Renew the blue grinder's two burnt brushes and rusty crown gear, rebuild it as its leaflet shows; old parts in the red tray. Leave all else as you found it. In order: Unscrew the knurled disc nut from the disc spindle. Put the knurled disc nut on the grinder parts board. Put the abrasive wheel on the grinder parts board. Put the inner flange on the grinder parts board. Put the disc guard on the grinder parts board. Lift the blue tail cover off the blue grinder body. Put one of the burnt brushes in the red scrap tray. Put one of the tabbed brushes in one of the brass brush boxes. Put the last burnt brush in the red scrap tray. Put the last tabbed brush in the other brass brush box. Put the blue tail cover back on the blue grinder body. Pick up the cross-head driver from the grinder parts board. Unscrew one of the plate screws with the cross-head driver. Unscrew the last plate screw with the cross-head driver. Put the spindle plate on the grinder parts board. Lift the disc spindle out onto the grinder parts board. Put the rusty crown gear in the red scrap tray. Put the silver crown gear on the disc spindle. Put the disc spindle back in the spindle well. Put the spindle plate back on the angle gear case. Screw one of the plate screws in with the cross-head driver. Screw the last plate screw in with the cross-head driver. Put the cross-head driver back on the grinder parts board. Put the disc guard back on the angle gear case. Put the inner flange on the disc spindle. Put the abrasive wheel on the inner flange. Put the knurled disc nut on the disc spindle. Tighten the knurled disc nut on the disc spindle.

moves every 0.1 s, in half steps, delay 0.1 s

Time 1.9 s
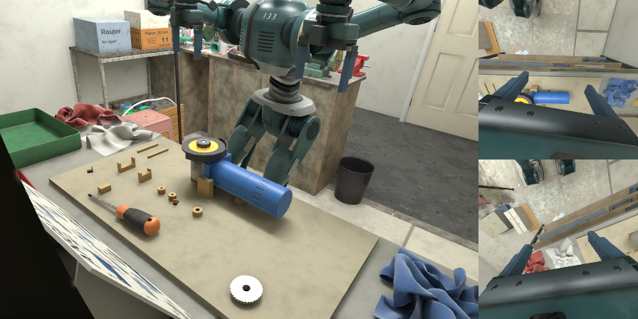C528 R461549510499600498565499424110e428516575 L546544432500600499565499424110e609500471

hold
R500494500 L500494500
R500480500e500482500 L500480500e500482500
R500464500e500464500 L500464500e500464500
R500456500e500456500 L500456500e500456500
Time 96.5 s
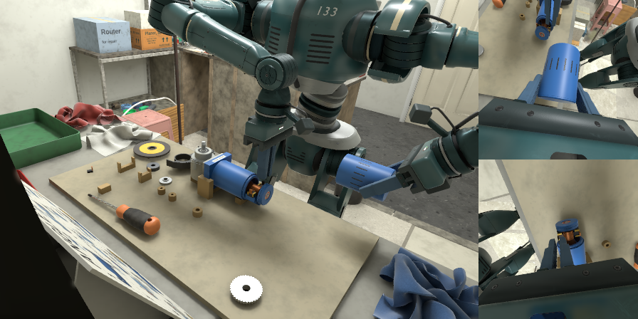C528 R517588399498600500439499421008e461514446 L563575378446572544562499578061e655518394

R500524500
R500514500
hold
hold
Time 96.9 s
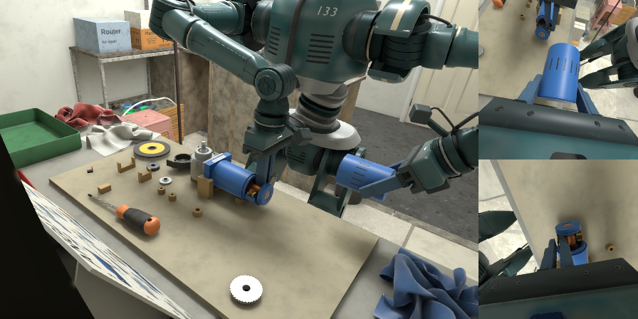C528 R517591399498600500439499421008e461516445 L563575378446572544562499578061e655518394

R500500500500500500492
hold
hold
hold
hold
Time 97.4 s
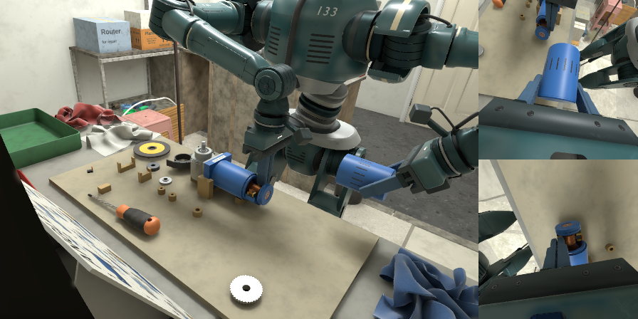C528 R516591399498600500439499421001e461516445 L563575378446572544562499578061e655518394

hold
R500482500
R502464500
R500458500
R494460501500502500500
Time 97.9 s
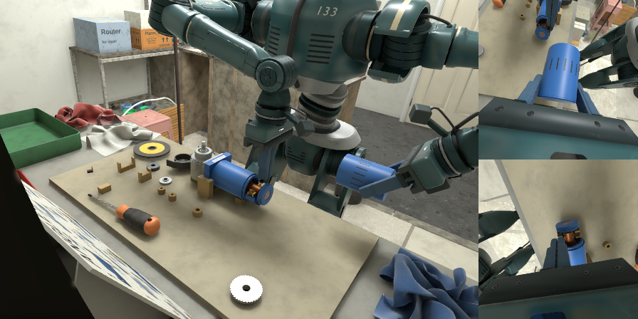C528 R517585399498600500439499421001e461513446 L563575378446572544562499578061e655518394

R474462500498506502500
R447466500495512505500
R419478502493516505500
R401490503493516505500
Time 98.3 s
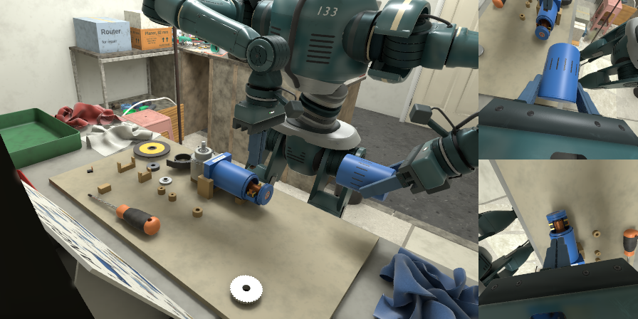C528 R509578399496600498434496425001e457509449 L563575378446572544562499578061e655518394

R395498503493516505500
R393500504493516505500
R395502503493516505500e455494553
R395502501493516505500e461492552
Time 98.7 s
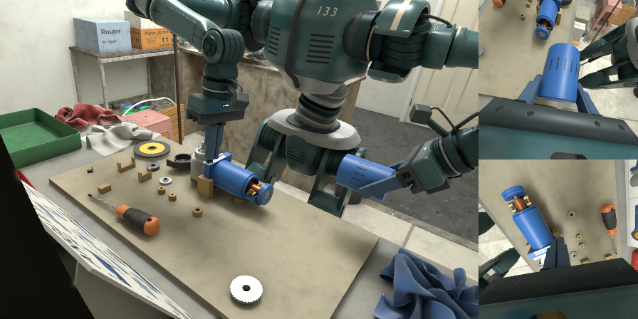C528 R483578399491599492424488435001e443507463 L563575378446572544562499578061e655518394

R393506500493516505500
R395508499490516503500
R395510499490516503500
R393510498490516503500
